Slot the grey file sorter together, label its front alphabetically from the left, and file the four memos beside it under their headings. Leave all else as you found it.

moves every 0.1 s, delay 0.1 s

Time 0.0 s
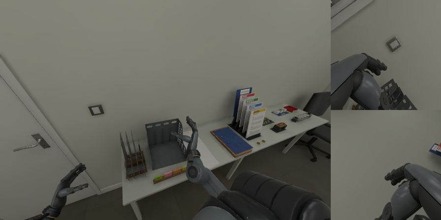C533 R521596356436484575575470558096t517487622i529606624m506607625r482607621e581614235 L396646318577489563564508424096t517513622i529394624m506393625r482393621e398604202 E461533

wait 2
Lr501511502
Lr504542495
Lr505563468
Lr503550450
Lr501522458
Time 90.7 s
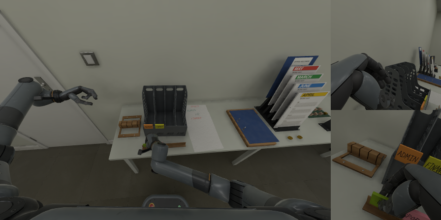C548 R472671326465594504491492599004t517536624i524557625m506556625r487540567e569620254 L400602358580557484456539419022t516473623i525434624m506434625r487460566e385572268 E501548

R500496500t504529486i499484493m500484491r500500497
R500490500i499484493r500500497
R500482500m500484492r500500497
R502475500r500500497e506497505
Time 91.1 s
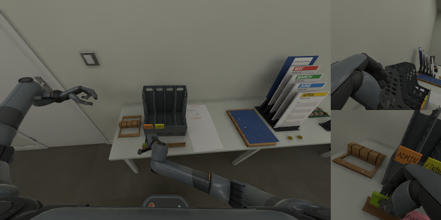C548 R472669326465594504491492599001t516538623i524555624m506555624r487540563e569620254 L400602358580557484456539419022t516473623i525434624m506434625r487460566e385572268 E501548

R510469502500501499500r500500497e511496506
R519465504500502498500e515495505
R528467505500503497500r500501497e519494503
R533470507500503497500
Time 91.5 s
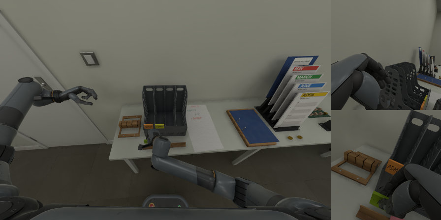C548 R477656327467594505493492599001t516538623i524555624m506555625r487540559e574618256 L400602358580557484456539419022t516473623i525434624m506434625r487460566e385572268 E501548

R536474510500503497500
R537478514500503496500r500501499
R537484519500502496500
R537488524500502497500e520488508
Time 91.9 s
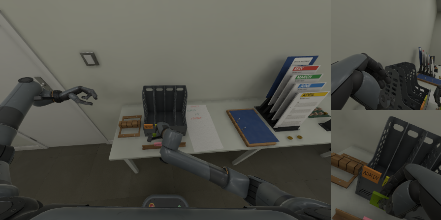C548 R491645331471596507497492600001t516538623i524555624m506555625r487542557e583615257 L400602358580557484456539419022t516473623i525434624m506434625r487460566e385572268 E501548

R535493528500502498500e518487510
R532496530500502498500
R523499524
R512501516
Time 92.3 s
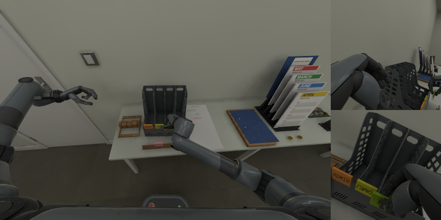C548 R506641342475597507499492600000t516538623i524555624m506555625r486542557e590610260 L400602358580557484456539419022t516473623i525434624m506434625r487460566e385572268 E501548

R504501508
hold
hold
hold
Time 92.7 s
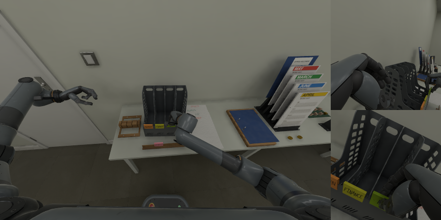C548 R510641347475597507499492600000t516538623i524555624m506555625r486542557e591609261 L400602358580557484456539419022t516473623i525434624m506434625r487460566e385572268 E501548

hold
R500501500500500499500
R500503502501499498500
R499504503
R499503504
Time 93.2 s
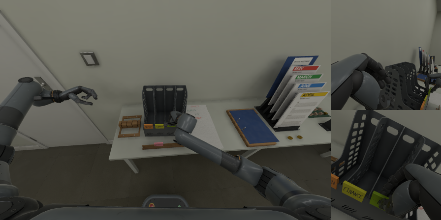C548 R510642348477597508498491600000t516538623i524555624m506555625r486542557e591609262 L400602358580557484456539419022t516473623i525434624m506434625r487460566e385572268 E501548

R500502505
R501503504
R500504501
R500505500
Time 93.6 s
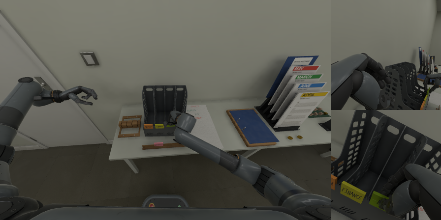C548 R510644349477597508498491600000t516538623i524555624m506555625r486542557e590609263 L400602358580557484456539419022t516473623i525434624m506434625r487460566e385572268 E501548

R501506500500499500500
R501506500500499502500
R502506499500499505500
R502506499500499506500
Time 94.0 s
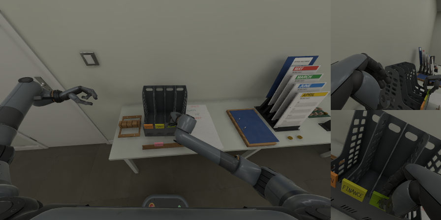C548 R510646349475597508497491600000t516538623i524555624m506555625r486542557e591609262 L400602358580557484456539419022t516473623i525434624m506434625r487460566e385572268 E501548

R502506499500499505500
R502505500500499504500
R502505499500499503500
hold
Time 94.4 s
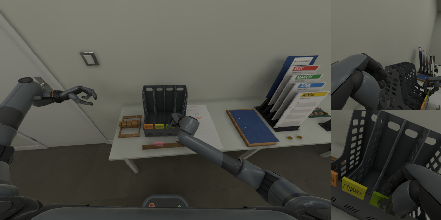C548 R510648349468594507496491600000t516538623i524555624m506555625r486542557e592610259 L400602358580557484456539419022t516473623i525434624m506434625r487460566e385572268 E501548

R501501500500500501500
hold
R500501500
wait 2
Rt503519493i499489496m500489495
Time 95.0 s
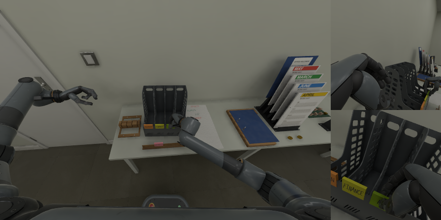C548 R510649349467594507496491600000t517538623i524555624m506555625r486542557e593610258 L400602358580557484456539419022t516473623i525434624m506434625r487460566e385572268 E501548

Rt501505499i500497499m500497499
R500500500t500499500i500501500m500501500
Rt500499500i500502500m500501500
R500500500t500499500i500502500m500502500
R500498500t500498500i500502500m500502500
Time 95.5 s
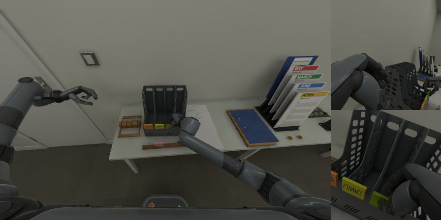C548 R510648349467594507496491600004t517536623i524557625m506556625r486542557e593610258 L400602358580557484456539419022t516473623i525434624m506434625r487460566e385572268 E501548

R500492500t500493500i501506500m500509499r500499502
R500485500t500491500i501508500m500510499r500499505
R500478500t500494500m500507500r500498507
R499475498r500499506e506493508
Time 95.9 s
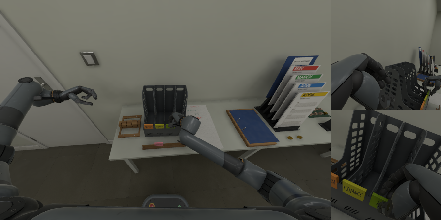C548 R510645349467594507496491600017t517530623i525563624m506564624r487541559e593609259 L400602358580557484456539419022t516473623i525434624m506434625r487460566e385572268 E501548

R491480484499499500500r500500505
R482489469r500500503
R475500463500498501500
R471510465500498501500
